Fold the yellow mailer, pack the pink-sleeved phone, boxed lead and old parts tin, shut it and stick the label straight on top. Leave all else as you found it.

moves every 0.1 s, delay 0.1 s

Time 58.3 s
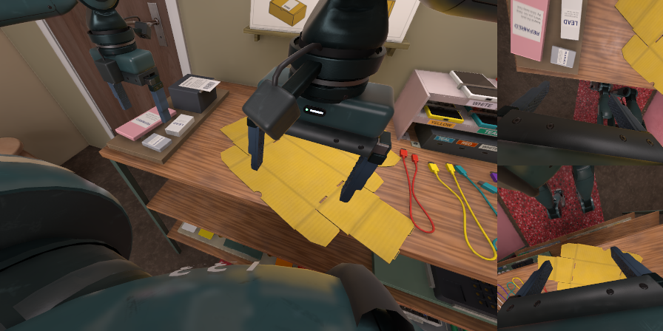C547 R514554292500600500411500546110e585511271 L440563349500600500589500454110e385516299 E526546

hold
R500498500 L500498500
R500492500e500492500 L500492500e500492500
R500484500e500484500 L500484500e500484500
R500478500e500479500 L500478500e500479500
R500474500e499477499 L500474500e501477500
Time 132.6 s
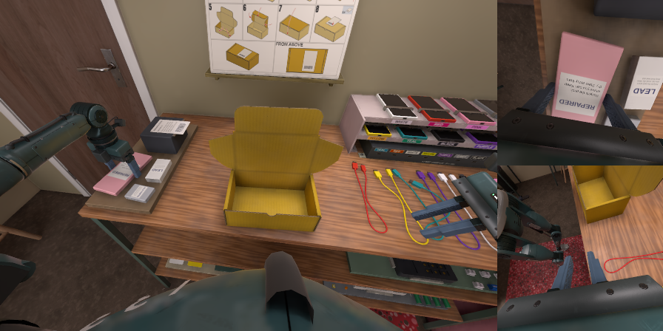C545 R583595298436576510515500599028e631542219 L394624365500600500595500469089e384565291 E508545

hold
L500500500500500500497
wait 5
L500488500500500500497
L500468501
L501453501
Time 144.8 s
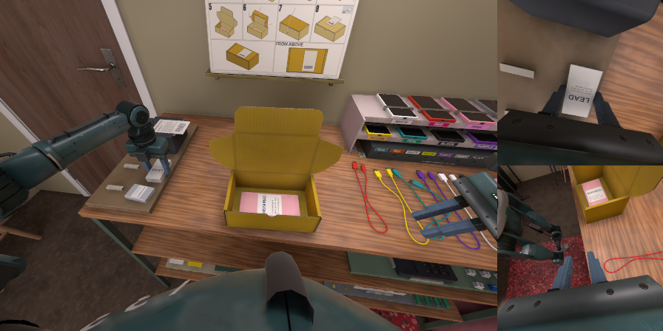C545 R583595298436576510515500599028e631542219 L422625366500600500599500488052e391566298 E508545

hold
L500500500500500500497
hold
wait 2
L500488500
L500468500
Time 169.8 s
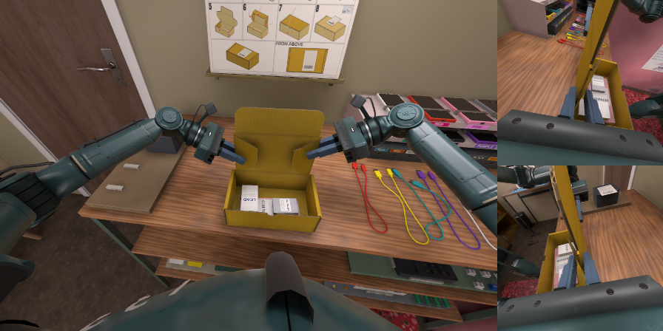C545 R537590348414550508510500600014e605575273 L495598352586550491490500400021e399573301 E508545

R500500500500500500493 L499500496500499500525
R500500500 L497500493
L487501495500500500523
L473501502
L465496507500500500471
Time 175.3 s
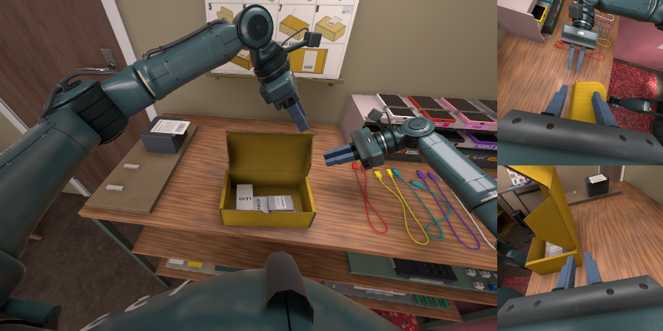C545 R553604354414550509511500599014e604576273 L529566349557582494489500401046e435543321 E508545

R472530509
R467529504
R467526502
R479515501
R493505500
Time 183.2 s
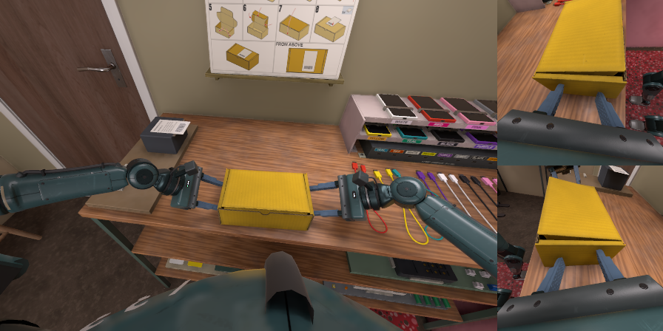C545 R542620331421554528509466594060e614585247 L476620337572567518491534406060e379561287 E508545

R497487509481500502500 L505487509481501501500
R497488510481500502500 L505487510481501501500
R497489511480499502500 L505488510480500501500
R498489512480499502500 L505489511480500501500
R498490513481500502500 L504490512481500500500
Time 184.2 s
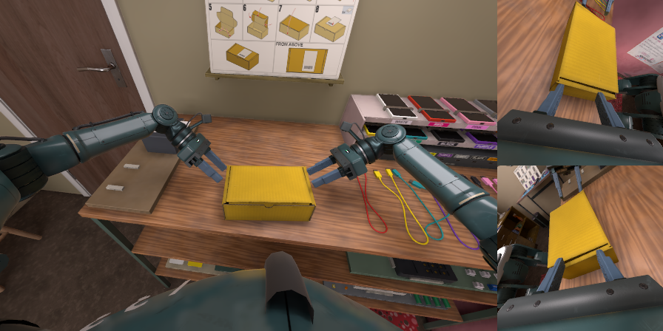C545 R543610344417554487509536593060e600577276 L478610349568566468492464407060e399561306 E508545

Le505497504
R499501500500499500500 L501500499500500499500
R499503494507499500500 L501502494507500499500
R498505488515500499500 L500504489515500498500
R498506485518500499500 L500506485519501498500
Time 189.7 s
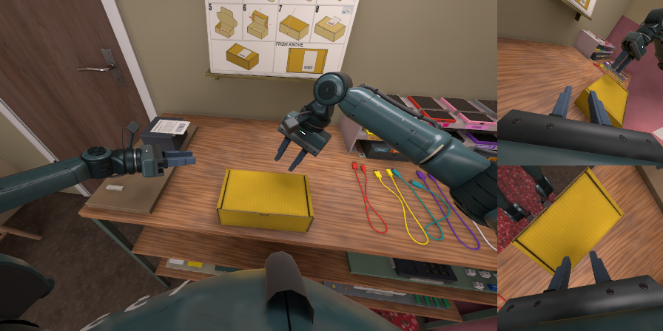C545 R522597346468595497423476559036e588560292 L457598356589525538544471415032e372564273 E508545

R495497509504486492500 L492497511491489487500e504518491
R495497509504486492500 L491497512492489487500e504519490
R496497509504486491500 L492498512492489488500e506520492
R496497509503485491500 L492498512491489488500e507520491
R495496510504485491500 L491497512492489488500e507519491
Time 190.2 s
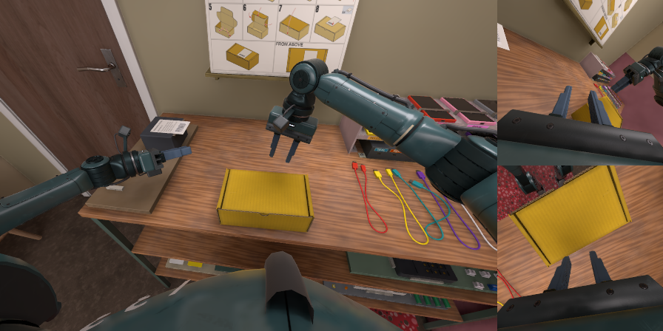C545 R520596351486599496407488535036e578554298 L453596362584512553551447432032e374574268 E508545

R495497510504486491500 L491498511492489488500e508519491
R496497509503487492500 L492498511492489487500e509519492
R498498506502492496500 L492498512492489487500e509518493
R499500502501497499500 L491498512491490488500e509516494
L491498511491490488500e509514495
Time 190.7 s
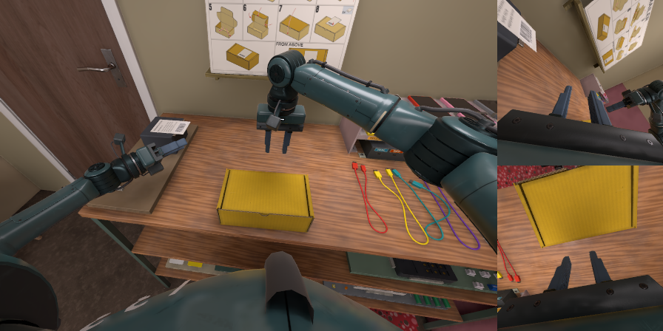C545 R518594355500600500401500511036e569549301 L449595369573503568547425453032e379584263 E508545

L491498511492489488500e509512496
L491499511492489488500e507510497
L491498512492489488500e506508499
L491498512492489487500
L491498511492489487500
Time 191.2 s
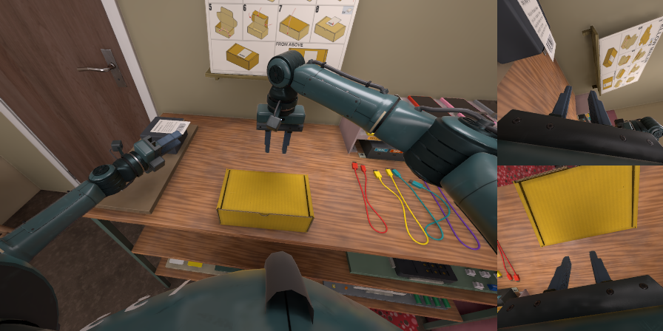C545 R517594356500600500401500510036e569549301 L443594375559501581535410475032e383590262 E508545

L491500510491489488500
L491500510491490488500
L492501510492490488500e496491509
L493503510492489488500e495489511
L493505511493490489500e498492511
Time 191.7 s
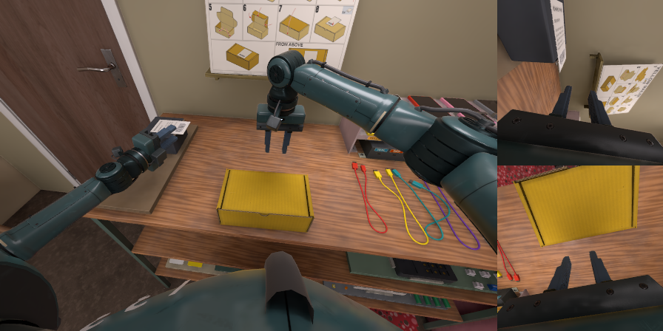C545 R517594356500600500401500510036e569549301 L439594381542504591516401497032e382587265 E508545

L494511512494492491500e504501510
L497524516496495495500e518518507
L502535518e529530505
L503525511
L501510503
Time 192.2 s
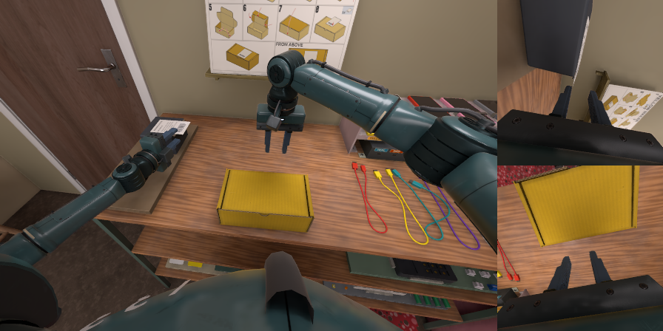C545 R517594356500600500401500510036e569549301 L437604389531507595502400507032e388593270 E508545

hold
hold
hold
hold
L500499500
hold
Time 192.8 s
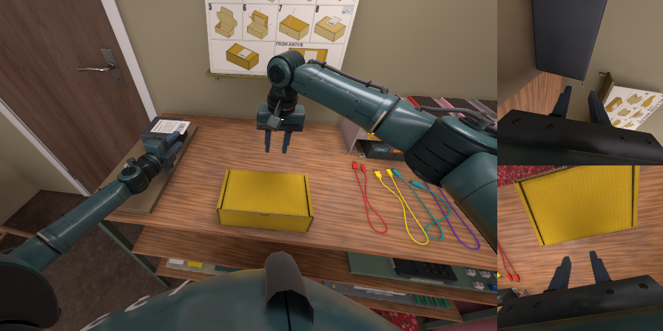C545 R517594356500600500401500510036e569549301 L437607390531507595502400507032e390595270 E508545

L500499500
hold
hold
hold
L503499509500500500494
L505499517
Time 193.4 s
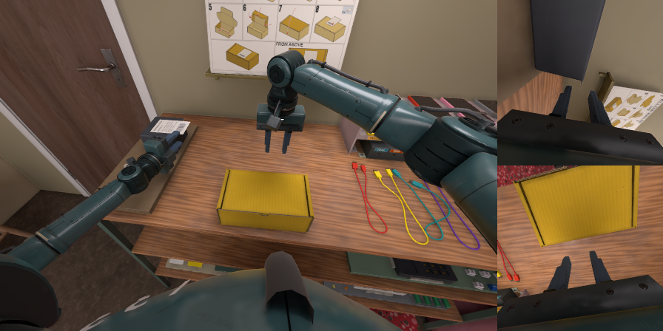C545 R517594356500600500401500510036e569549301 L437606390531507595502400507031e390594270 E508545

L507500522
L507501521
L504501513
L501501504
hold
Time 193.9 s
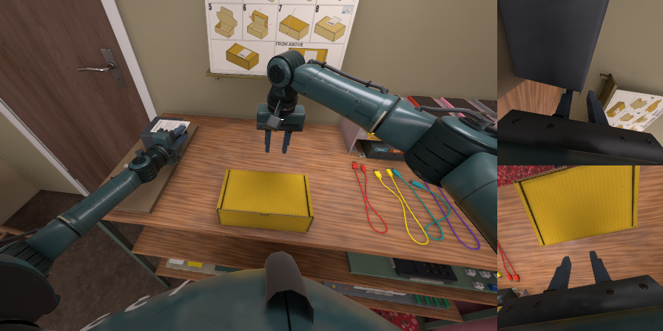C545 R517594356500600500401500510036e569549301 L440606400530507595502400507026e396594278 E508545

L500499500500500500474
hold
L500500500
hold
hold
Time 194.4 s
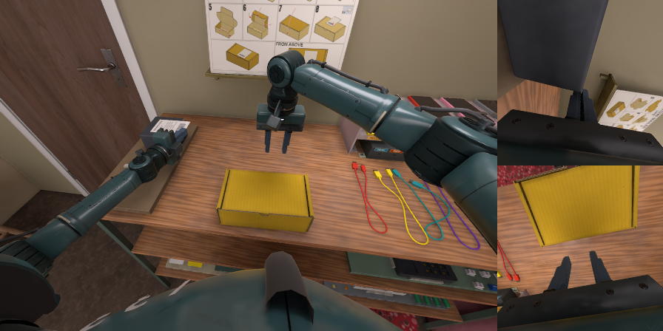C545 R517594356500600500401500510036e569549301 L440606400531507595502400507000e396594278 E508545

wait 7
L499501499
hold
hold
L503491499
L508480499
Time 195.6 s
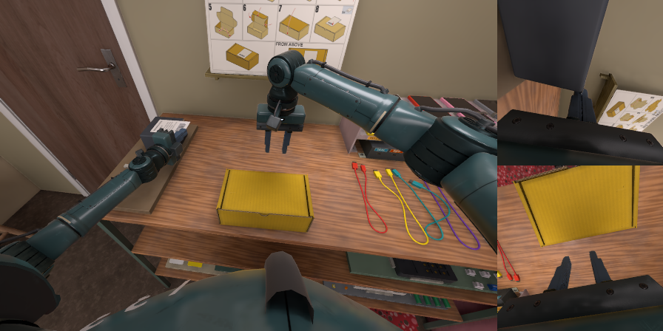C545 R517594356500600500401500510036e569549301 L440606400531507595502400507000e396594278 E508545

L513468498
L514463497500501500500
L518470490499506501500e480465511
L522481482498511502500e480465506
L524491476498514503500e483470502
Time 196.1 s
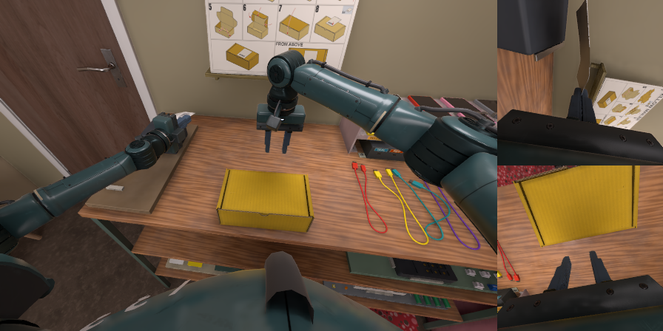C545 R517594356500600500401500510036e569549301 L448591396536509593504400508000e387580284 E508545

L527498472497517504500e486475500
L528501470497518504500e489479499
L527501470497518504500e491479500
L527501470497518504500e494483501
L527501470497518504500e495485501
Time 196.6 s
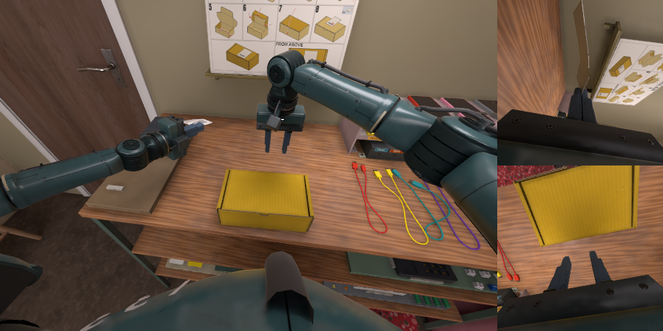C545 R517594356500600500401500510036e569549301 L462590380562517577514402510000e379566285 E508545

L527501469497518503500
L526501469497518504500
L526502468497518504500e500494503
L525501469497518504500e502500503
L526502469496518504500e503500505
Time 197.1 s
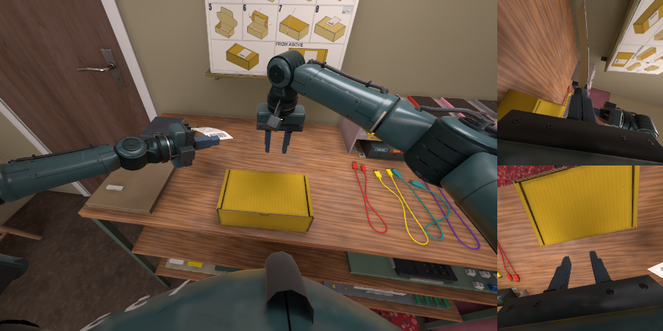C545 R517594356500600500401500510036e569549301 L477590363582526551524403509000e378560286 E508545

L526501469497518504500e505498508
L525501468497518504500e506498509
L524501468497518504500e507499510
L525501468497517503500e509500512
L524501468497517503500e511499514
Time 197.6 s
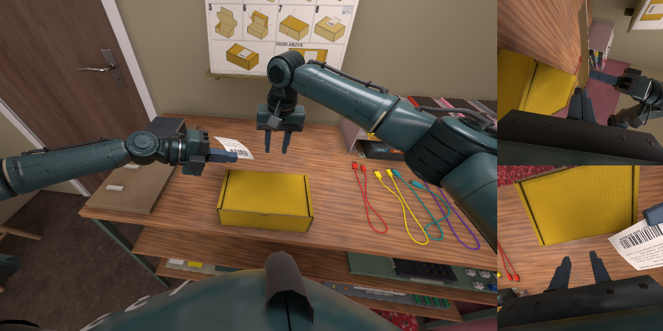C545 R517594356500600500401500510036e569549301 L490591345592534519534406505000e381559290 E508545

L524501468497518504500
L523500468497518504500
L522501469497518504500
L521503470497517504500
L518507475497514503500
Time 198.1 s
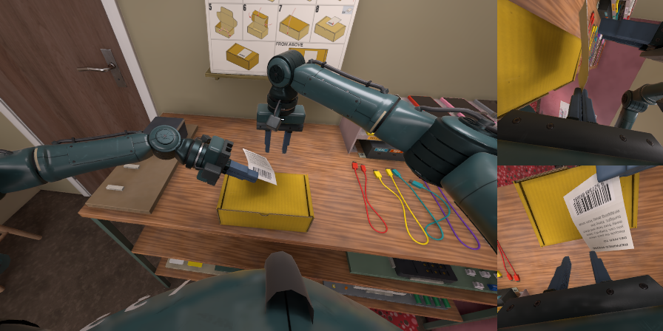C545 R517594356500600500401500510036e569549301 L503592327590541486541409497000e388559298 E508545

L513513481498510502500
L507521489499505501500
L502526497
L500524499
L500519500500500500500
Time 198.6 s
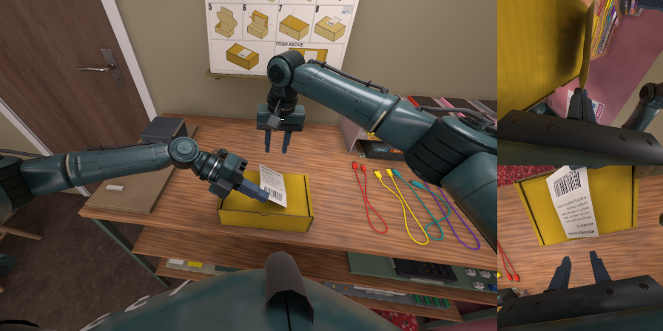C545 R517594356500600500401500510036e569549301 L508602320586543473543410495000e395564302 E508545

L500510500
hold
hold
hold
hold
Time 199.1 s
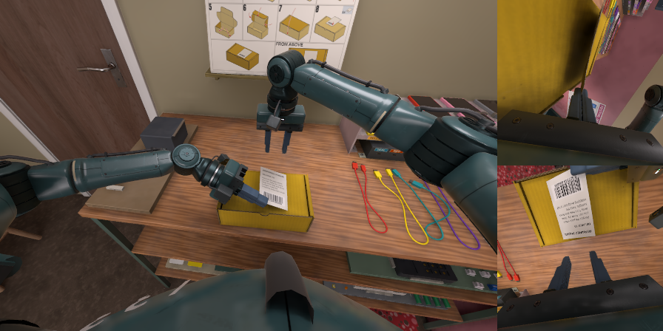C545 R517594356500600500401500510036e569549301 L508605320586543473543410494000e395567301 E508545

hold
L501499501
hold
L500500500
hold
hold
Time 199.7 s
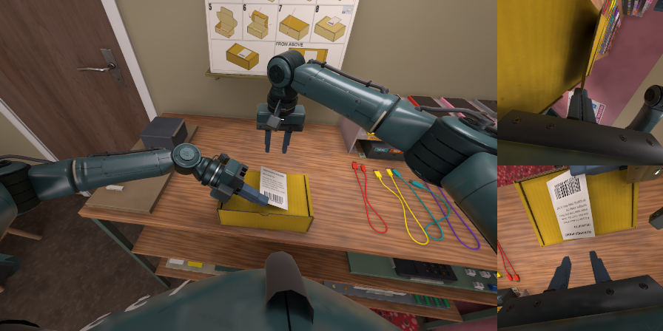C545 R517594356500600500401500510036e569549301 L508605320586543473543410494000e395567301 E508545

R505507481500500500464 L502500499
R509514462 L504500498e503496504
R512517455 Le502496503
R511517455
R510517456499501500500
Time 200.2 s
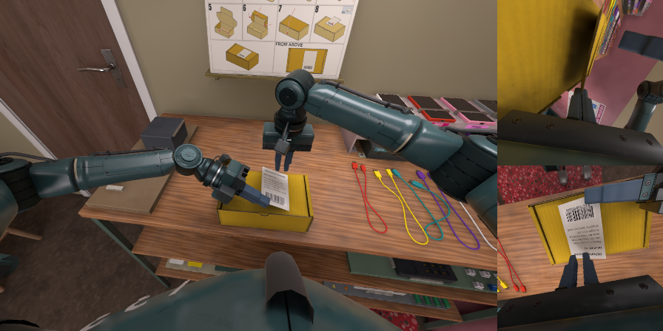C545 R521600340500600501401500510007e580554298 L509605320586543473543410494000e396566302 E508545

R510518458e525511486
R508521469
R504522482
R501517493
R500511498
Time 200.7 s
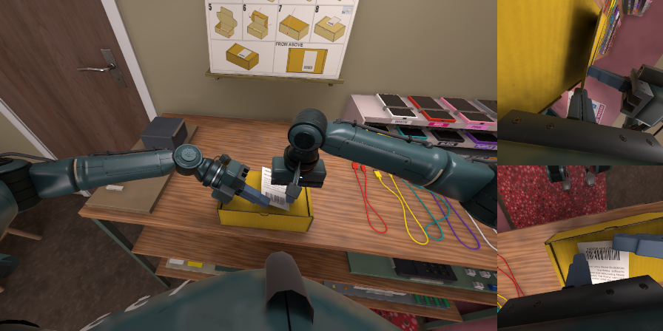C545 R525610324500600500401500511000e591561290 L509605320586543473543410494000e396566302 E508545

R500508500
R501508500
hold
R502506500
hold
